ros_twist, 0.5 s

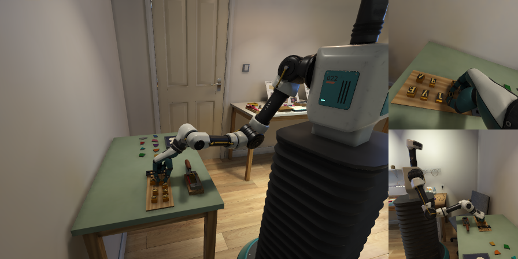R 535 -350 812, 18 24 -96, 87 -49 4, 5, tips 15 32 124, 16 60 125, 6 44 72, -10 40 64, -22 39 58. Camera 721 270 1280, -45 -82 -36, -88 48 0

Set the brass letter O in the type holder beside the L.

twist: {linear: {x: -0.006, y: 0.003, z: 0.051}, angular: {x: 0.00, y: 0.01, z: 0.02}}
gripper: {position: 0.000}
thumb: {thumb_x: 0.000, thumb_y: 0.000, thumb_z: 0.000}
index: {index_x: 0.000, index_y: 0.000, index_z: 0.000}
middle: {middle_x: 0.000, middle_y: 0.000, middle_z: -0.004}
ring: {ring_x: 0.000, ring_y: 0.002, ring_z: -0.006}
little: {little_x: 0.000, little_y: 0.002, little_z: -0.004}
